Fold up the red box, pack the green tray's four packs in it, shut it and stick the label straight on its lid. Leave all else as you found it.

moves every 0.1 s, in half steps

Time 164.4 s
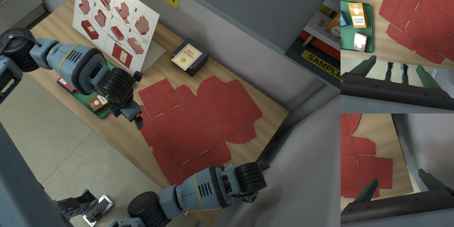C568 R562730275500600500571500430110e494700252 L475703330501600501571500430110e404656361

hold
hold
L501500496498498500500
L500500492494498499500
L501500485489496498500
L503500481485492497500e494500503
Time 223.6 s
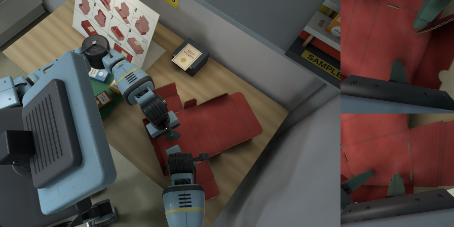C568 R517744299500597525546522414000e515677210 L512747323527595484415516451000e445699389

R574502470485516509500
R549504438491510508500
R530502413496504503540e486502429
R520502403494500499540e481500424
R518502405488500500540e482502436
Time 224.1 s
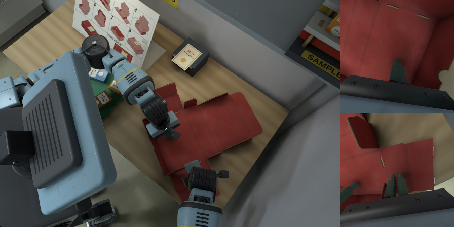C568 R532743282498599517538516409015e513678199 L512747323527595484415516451000e445699389

R518504405486500501537e481504443
R517512419486500501500e483502454
R510530443490500502500
R507538470494500501500
R504534489
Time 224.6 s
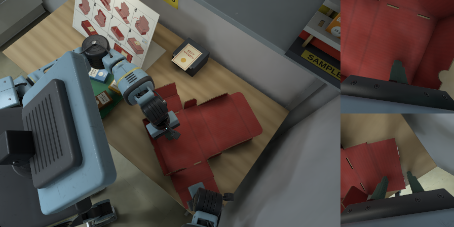C568 R535748264498600507538508408052e509681188 L512747323527595484415516450000e445699389

R504522499498500500500
R502512502
hold
hold
R496508511
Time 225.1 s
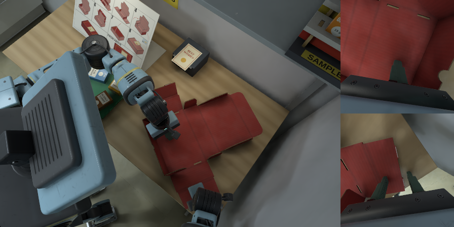C568 R535750264498600506538506408051e510681189 L512747323527595484415516450000e445699389

R491506518
R487504527
R487504529
R492504522
R495502517
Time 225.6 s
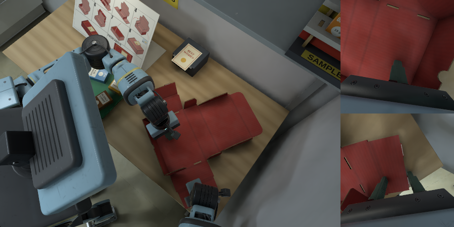C568 R533750267498600504538505408055e511681192 L512747323527595484415516451000e445698389

R495494515
R495486515509500502500
R495478517511500504500
R495472517511500504507
R492466522511500504500e495486497
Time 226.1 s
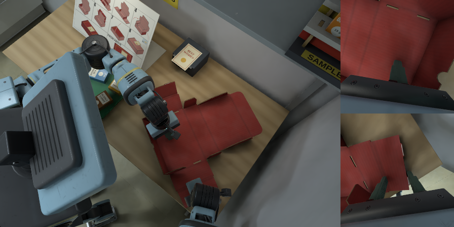C568 R532746267497600508538508408055e510680191 L512747324527595484415516450000e445698389

R489464529513500506500
R486466535513500506500
R490472531511500504500
R504488497500500500500
R518512464491500498510
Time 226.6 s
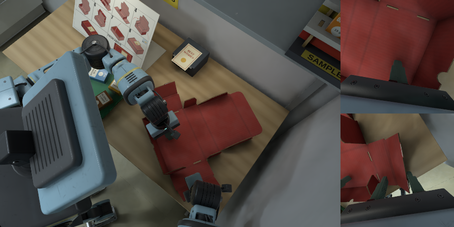C568 R531738272495599514538515409052e510678190 L512747324527595484415516450000e445698389

R519544462489500496500
R514566477493500497497e504520497
R506552497e505512507
R498526511
R493506518
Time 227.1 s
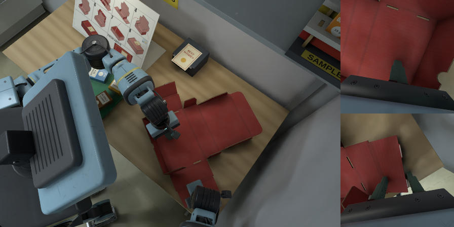C568 R533749267497600509539510408052e510681190 L512747324527595484415516450000e445699389

R495498517504500501500
R494486520511500504500
R492474524518500507500
R488462533525498512500
R486460535529498513472
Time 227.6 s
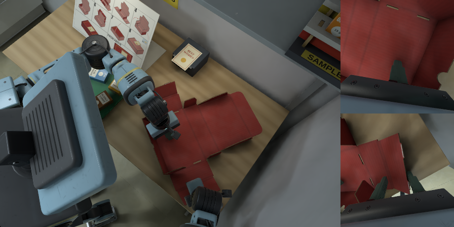C568 R531744271492598519538520410054e509681188 L512747324527595484415516451000e445698389

R490472531527500511500
R492486522520500508460
R499502506507500505460
R506510491496500499500
R508508488
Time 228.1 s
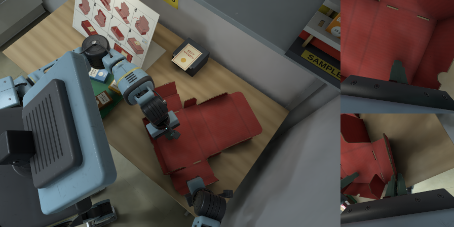C568 R530741274487594530537533413003e509683186 L512747323527595484415516451000e445699389

R505500493496502499500
R504484497491502496500e500474512
R501466504484500493500e506464529
R498456513478500490500e508458541
R496454519473500487500 L499520504
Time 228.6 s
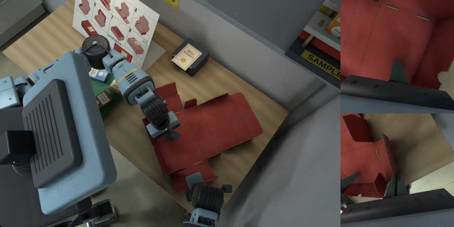C568 R529736276491597521537523410003e510678191 L512747323527595483414516451000e445699389

R491454528469500486500
R488454535469500486500
R486462541471500487500
R484470544473500487500
R484478542475500488500
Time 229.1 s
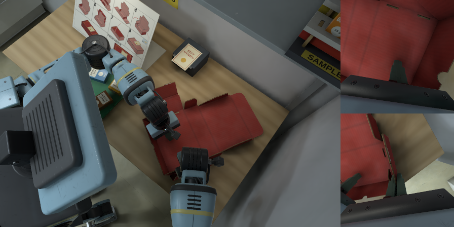C568 R525727286502600495538494408003e512666212 L512747323527595483414516451000e445699389

R485478538482500491500e493470569
R492484524491498496500e493480540
Re496492513
hold
hold
